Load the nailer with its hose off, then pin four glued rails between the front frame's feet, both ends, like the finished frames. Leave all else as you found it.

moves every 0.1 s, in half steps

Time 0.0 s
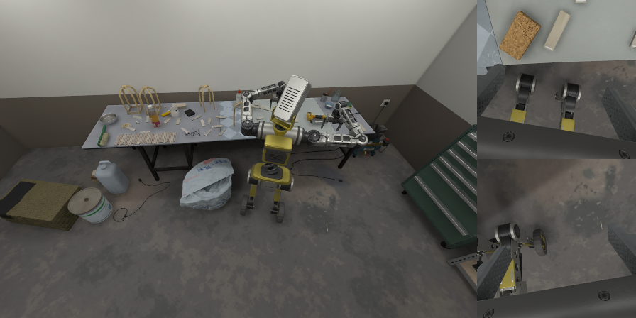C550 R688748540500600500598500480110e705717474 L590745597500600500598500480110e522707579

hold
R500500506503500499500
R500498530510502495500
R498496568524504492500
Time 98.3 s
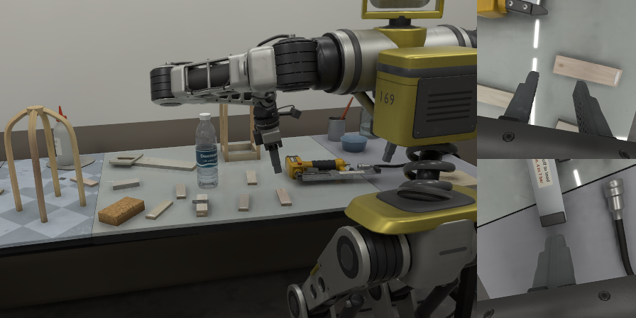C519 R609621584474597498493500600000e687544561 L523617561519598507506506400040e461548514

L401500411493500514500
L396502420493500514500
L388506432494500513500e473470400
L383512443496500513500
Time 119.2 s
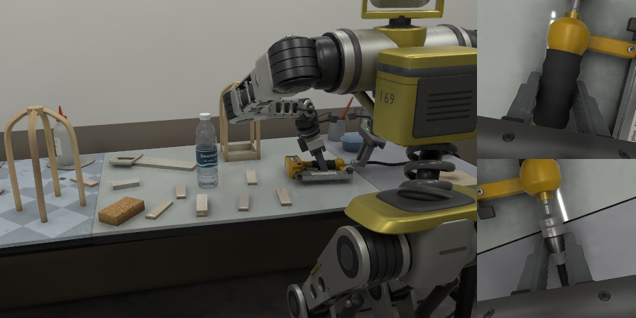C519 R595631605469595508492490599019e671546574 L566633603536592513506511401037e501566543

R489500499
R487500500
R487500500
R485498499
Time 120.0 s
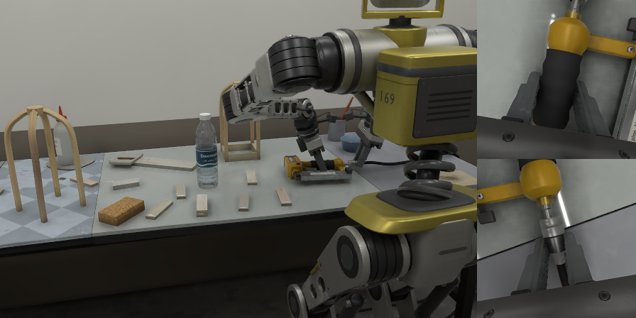C519 R594631605470595507492490599019e669546575 L565633604536592513506511401037e500566542

R490498497511500505500
R492498498524500505500
R492498498529500505500
R491498500527498504500
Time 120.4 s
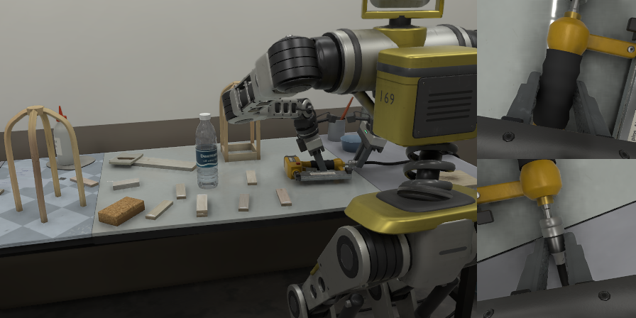C519 R593631605469592523493473596019e671547573 L565633604536592513506511401037e500566542

R490498497505498504500e496496503
R490500497479498501500
R494500499461500499500
R490500497452502499500
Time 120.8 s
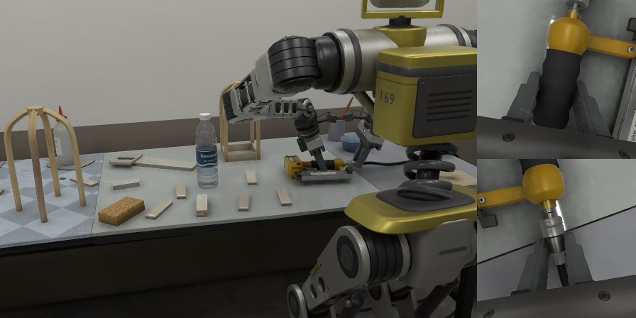C519 R593631605470595507492491599019e669545575 L566633604536592513507511401037e501566542

R487498496453500500500
R482496496466500501500
R479498497494500504500
R479498498521500503500
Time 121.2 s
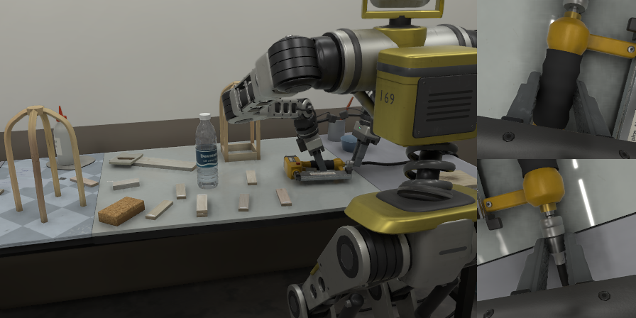C519 R591631605471595493493505600019e664546578 L565633604536592513506511401037e500566542

R480498499536500504500
R479498501541498507500
R480498499527498509500e508494497
R481498497510498507500
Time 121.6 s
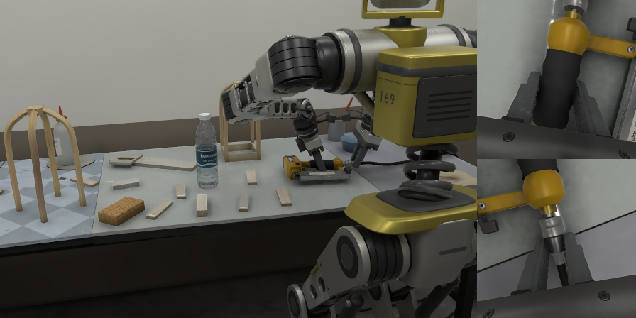C519 R591631605470594513493484598019e667544577 L565633604536592513506511401037e500566542

hold
hold
R475496497494498504500
R468496498485498504500
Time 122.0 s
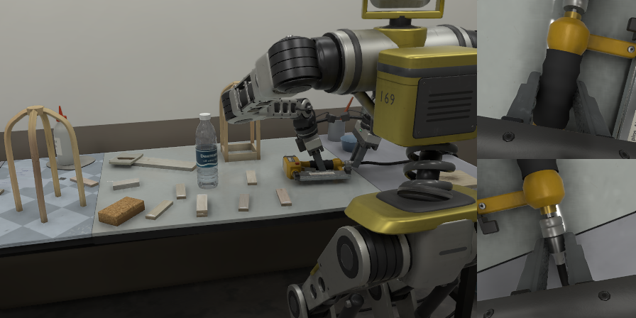C519 R590631605471595511493487599019e666544577 L564633604536592513507511401037e500566542

R467498495471498504500
R470498494464498505500
R472496493468498507500
R472496493477498506500
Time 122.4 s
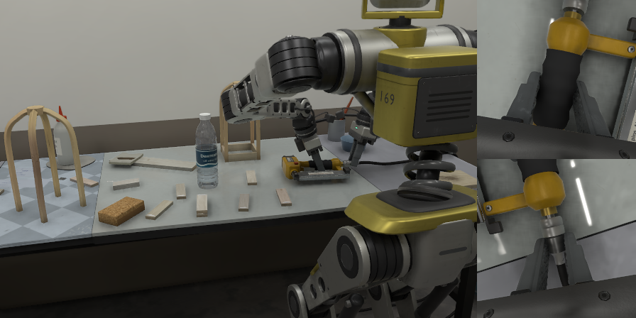C519 R589631605473596490493508599019e661545579 L564633604536593512507511401037e500566542

R472498493498500508500
R473498496520500510500
R474498498538498509500
R474498498547496509500e510482498
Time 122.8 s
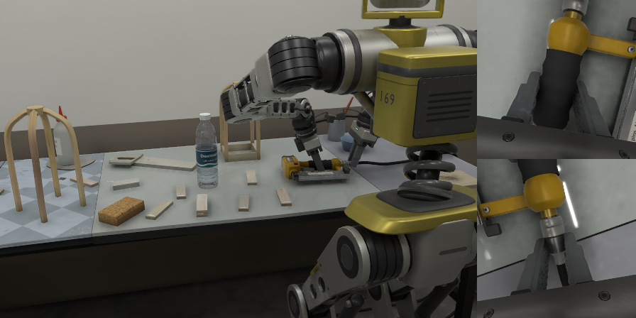C519 R589631605472596507493491599019e663544579 L563633604536593513507511401037e499566542

R474496498546496511500e504486500
R474496498538496509500e506506496
R475496497524496510500e504516495
R475496497512496508500
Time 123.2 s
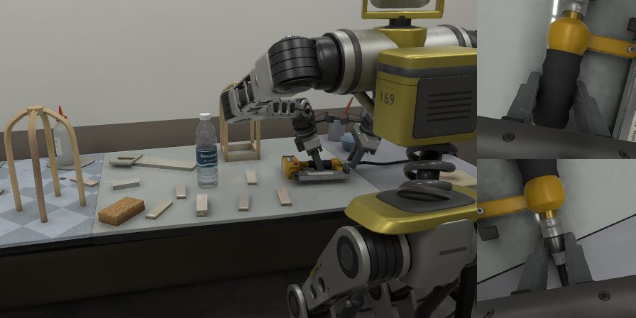C519 R588631605470591528494469595019e665543578 L563633604535593513507511401037e499566542

hold
hold
R487500496482496505500e491496505
R495502496461496503500e492504503
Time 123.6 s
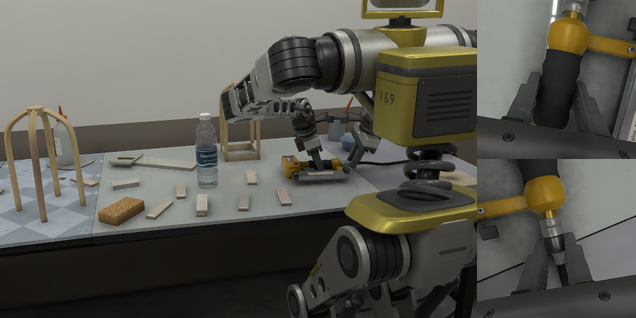C519 R588631605470593520493477597019e665543578 L564633604535593513507511401037e500566542

R504502495462498504500
R511502496480498504500e513514491
R514500498
R516500499
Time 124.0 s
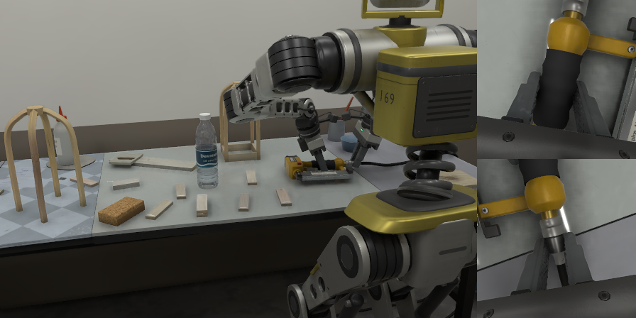C519 R591631605468595508492489599019e667545576 L566633604535593513507511401037e501566543

R513500500
hold
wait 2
R500500500
R497500501498500499531
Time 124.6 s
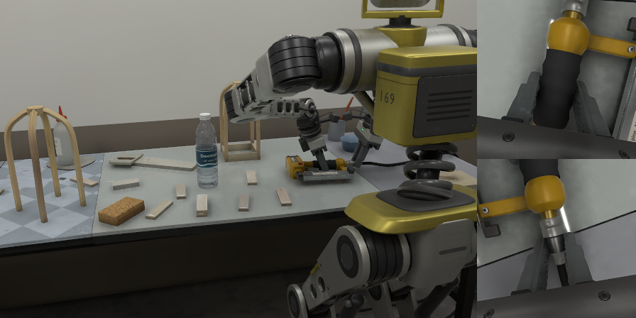C519 R592631605468594508492489599019e668545576 L567633603536593513507511401037e502566543

R496500500
hold
hold
L497500501499500497533
